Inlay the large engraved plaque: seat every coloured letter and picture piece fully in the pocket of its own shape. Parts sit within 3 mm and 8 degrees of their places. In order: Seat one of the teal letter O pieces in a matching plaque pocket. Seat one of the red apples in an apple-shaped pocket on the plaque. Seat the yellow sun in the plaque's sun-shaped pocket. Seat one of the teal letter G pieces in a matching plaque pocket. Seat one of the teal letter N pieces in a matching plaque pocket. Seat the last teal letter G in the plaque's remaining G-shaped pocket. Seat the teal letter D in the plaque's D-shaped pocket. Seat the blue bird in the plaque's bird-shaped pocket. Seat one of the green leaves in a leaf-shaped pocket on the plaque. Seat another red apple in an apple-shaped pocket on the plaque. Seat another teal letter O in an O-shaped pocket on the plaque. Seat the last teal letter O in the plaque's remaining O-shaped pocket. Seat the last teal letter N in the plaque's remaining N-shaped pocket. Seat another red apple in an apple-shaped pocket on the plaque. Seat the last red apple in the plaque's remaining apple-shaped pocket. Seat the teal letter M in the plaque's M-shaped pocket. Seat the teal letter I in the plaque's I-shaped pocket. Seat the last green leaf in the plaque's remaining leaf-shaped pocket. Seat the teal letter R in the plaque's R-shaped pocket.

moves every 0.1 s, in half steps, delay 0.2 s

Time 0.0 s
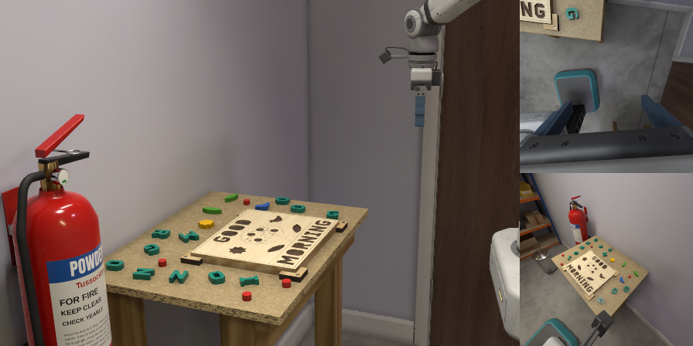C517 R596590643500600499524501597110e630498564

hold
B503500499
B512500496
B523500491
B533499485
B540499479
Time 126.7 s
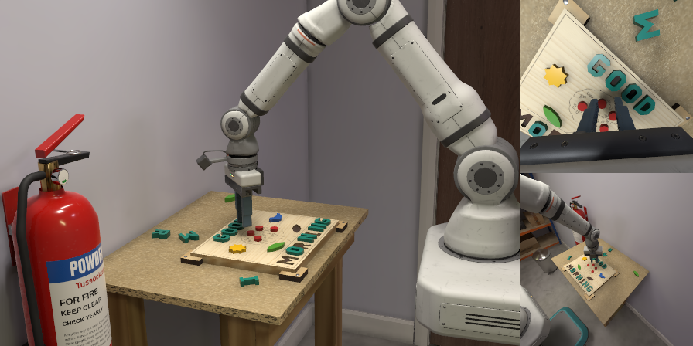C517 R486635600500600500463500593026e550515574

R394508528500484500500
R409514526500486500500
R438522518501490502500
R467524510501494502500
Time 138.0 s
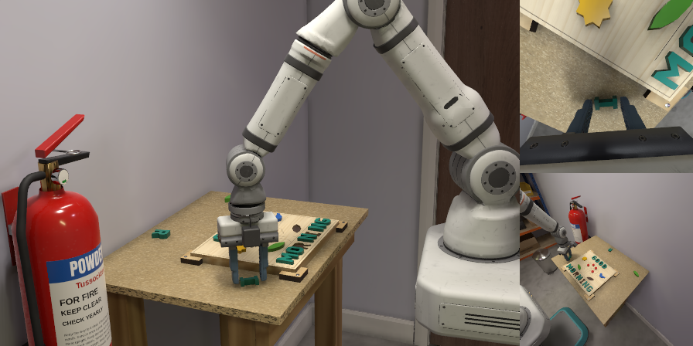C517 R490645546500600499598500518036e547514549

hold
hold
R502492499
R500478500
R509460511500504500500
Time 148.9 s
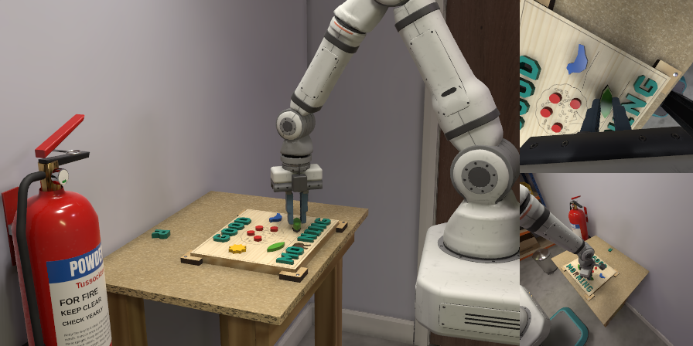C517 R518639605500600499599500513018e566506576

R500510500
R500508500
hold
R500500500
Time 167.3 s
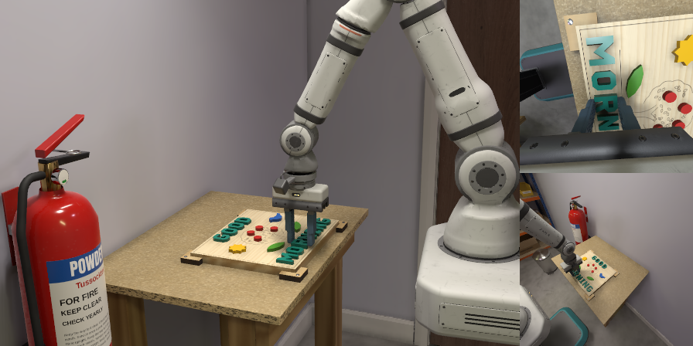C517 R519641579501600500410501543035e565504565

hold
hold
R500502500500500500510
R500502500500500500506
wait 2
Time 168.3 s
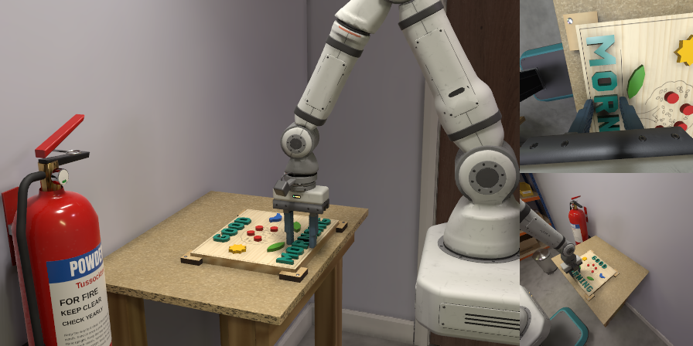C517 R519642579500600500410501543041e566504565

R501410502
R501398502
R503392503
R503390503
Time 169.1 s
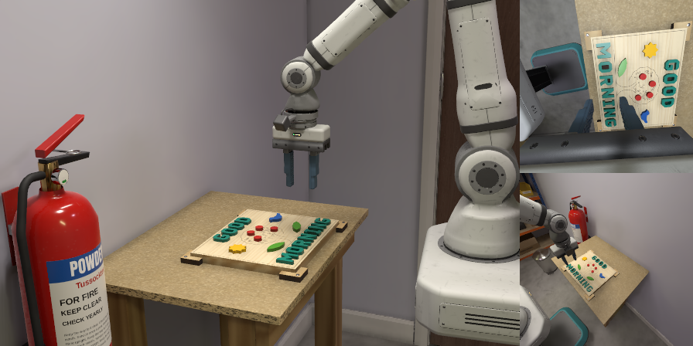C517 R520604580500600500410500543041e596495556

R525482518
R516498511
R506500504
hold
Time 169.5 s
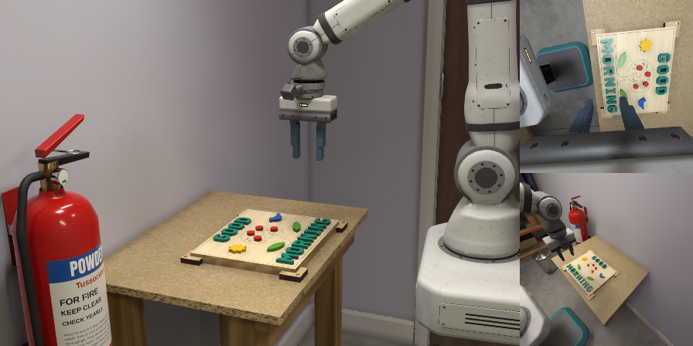C517 R524595583500600499409500542041e602495554

hold
hold
hold
hold
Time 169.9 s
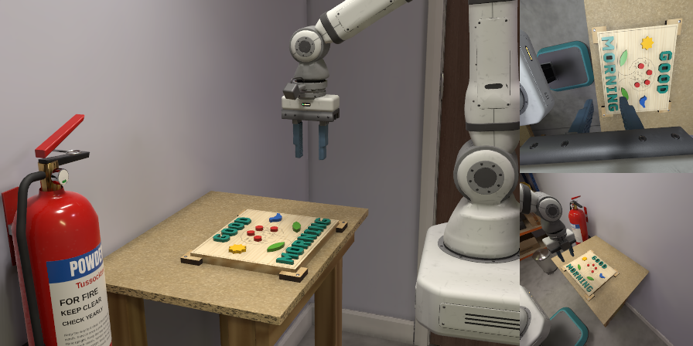C517 R525595583500600499409500542041e602495554

hold
hold
hold
hold
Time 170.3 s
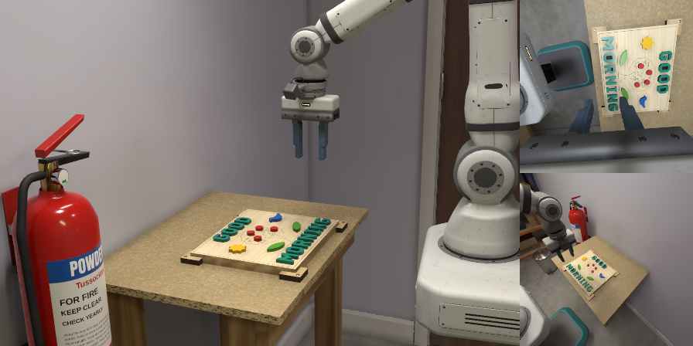C517 R525595583500600500409500542041e602495554

done
